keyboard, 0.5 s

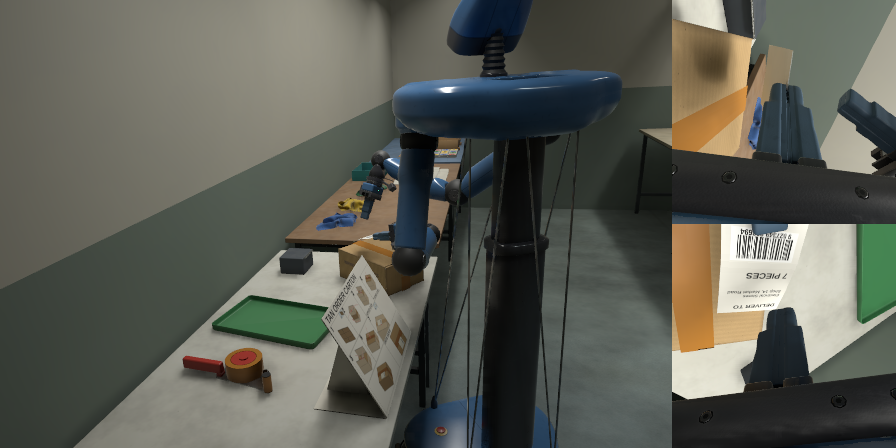R 75 572 1871, -33 91 -26, -47 -40 -79, 0. L 115 638 1814, -79 18 59, -11 -98 14, 0. Base. Camera 850, -2 30 95, 100 7 0

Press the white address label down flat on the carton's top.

R> a12 f57 w14 L> d1 f41 k7 l5 x1
